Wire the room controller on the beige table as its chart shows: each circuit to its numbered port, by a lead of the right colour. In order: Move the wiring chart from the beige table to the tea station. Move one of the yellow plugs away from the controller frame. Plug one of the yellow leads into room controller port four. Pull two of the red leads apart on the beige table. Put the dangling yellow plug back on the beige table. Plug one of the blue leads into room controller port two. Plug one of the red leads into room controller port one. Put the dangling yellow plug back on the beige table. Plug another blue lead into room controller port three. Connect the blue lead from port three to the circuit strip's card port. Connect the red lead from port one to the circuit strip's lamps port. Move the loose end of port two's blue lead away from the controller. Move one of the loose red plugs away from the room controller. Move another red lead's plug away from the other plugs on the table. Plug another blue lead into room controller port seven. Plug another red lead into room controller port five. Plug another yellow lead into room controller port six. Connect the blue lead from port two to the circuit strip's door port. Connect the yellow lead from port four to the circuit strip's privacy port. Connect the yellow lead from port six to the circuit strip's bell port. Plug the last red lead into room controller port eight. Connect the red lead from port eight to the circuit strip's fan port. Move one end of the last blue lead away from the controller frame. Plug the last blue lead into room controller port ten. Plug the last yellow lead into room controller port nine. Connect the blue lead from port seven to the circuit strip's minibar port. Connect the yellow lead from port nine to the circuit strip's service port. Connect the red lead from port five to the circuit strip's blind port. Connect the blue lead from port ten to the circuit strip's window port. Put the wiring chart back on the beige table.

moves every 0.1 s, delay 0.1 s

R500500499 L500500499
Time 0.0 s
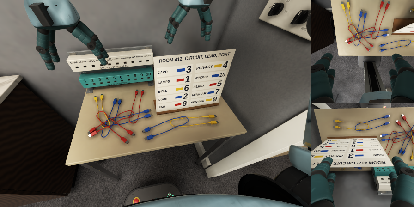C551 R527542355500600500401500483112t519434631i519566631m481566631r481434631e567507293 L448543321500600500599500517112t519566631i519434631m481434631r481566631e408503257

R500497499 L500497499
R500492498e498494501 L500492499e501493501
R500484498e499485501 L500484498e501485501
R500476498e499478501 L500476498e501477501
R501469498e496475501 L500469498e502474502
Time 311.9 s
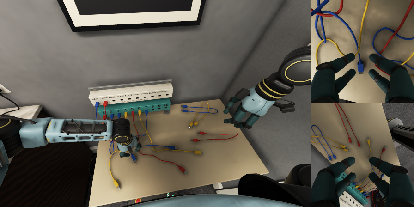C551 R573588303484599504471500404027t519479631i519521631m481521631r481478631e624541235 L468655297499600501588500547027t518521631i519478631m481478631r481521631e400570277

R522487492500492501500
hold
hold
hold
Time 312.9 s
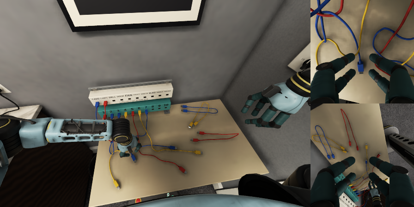C551 R581583300483598503480499402027t519479631i519521631m481521631r481478631e623540230 L467654297499600501588500547027t518521631i519478631m481478631r481522631e400570276

R499499499 L499500499
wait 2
Rt500488500i500511500m500511500r500489500 L504499488500497499500
Rt500476500i500523500m500523500r500477500 L508500478500494499500
Rt500467500i500533500m500533500r500467500 L509507475500493499500
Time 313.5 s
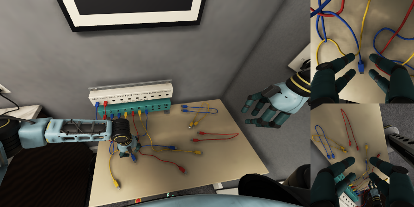C551 R581583301483598503480499402038t519472632i519527632m481526631r481473631e623540230 L468654295499600501588500548027t518521631i519478631m481478631r481522631e400571276

Rt500467499i500535499m500536499r500465499 L507516481500495500500
Ri500525499m500525499r500475499 L504521489
L501521495
L500517498
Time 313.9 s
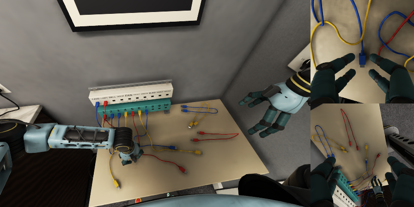C551 R581583301483598503480499402111t519436631i519563632m481563631r481437632e623540231 L470660290499600501585500553027t518521631i519478631m481478631r481522631e402575276

L499513499
L497508503
L495504507
L493501509
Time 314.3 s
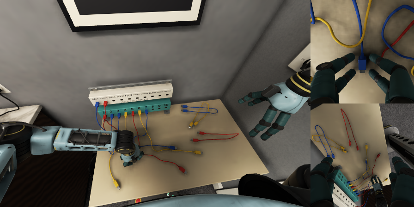C551 R580583301483598503480499402112t519434631i519566631m481566631r481434631e623540231 L470664290499600501585500553027t518521631i519478631m481478631r481522631e403577276

L492500510
L492499510
L492499510
hold
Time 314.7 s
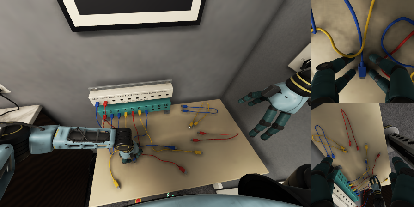C551 R581583301483598503480499402112t519434631i519566631m481566631r481434631e623540230 L468664294499600501585500553027t518521631i519478631m481478631r481522631e401576275

L497500503
hold
hold
hold
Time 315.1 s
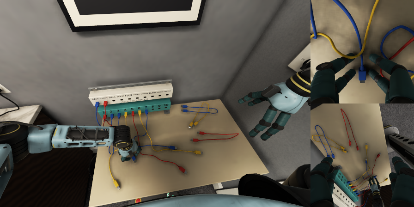C551 R581583301483598503480499402112t519434631i519566631m481566631r481434631e623540230 L467664295499600501585500553027t518521631i519478631m481479631r481521631e401575275

Lt500497500i500504500m500504500r500497500
L499500499t500496500i500505500m500505500r500496500
Lt500496500i500505500m500505500r500496500
Lt500496500i500505500m500505500r500496500
Lt500496500i500505500m500505500r500496500
L500500499t500496500i500505500m500505500r500496500
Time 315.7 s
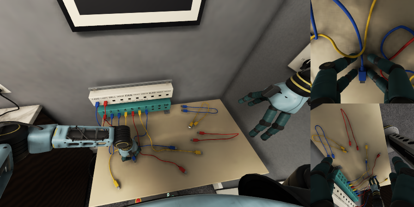C551 R581583301483598503480499402112t519434631i519566631m481566631r481434631e623540230 L467664295499600501585500553015t518516631i519484631m481485631r481517631e401575275

Lt500496500i500505500m500505500r500496500
Lt500496500i500506500m500500499r500501500
Lt500496501i500506500
L499500499t500496501i500506500
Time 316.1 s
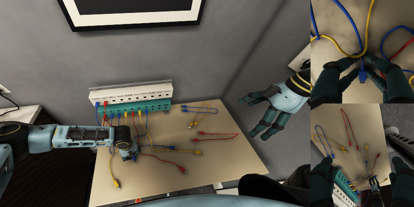C551 R581583301483598503480499402112t519434631i519566631m481566631r481434631e623540230 L467664295499600501585500553004t518511631i519490631m481486631r481516631e401576275

Lt500495500i500506500
Lt500493499i500507499m500499500
Lt500493499i500508499
Lt500487494i500519491m500514495r500484494
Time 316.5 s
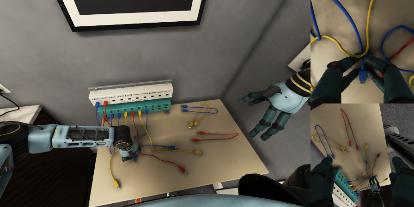C551 R581583301483598503480499402112t519434631i519566631m481566631r481434631e623540231 L467664295499600501585500553001t518509633i519492633m481485631r481517631e401575276

Lt500477486i500533478m500530484r500469484
Lt500469479i500543465m500539474r500460474
Lr500462474
Li500541466
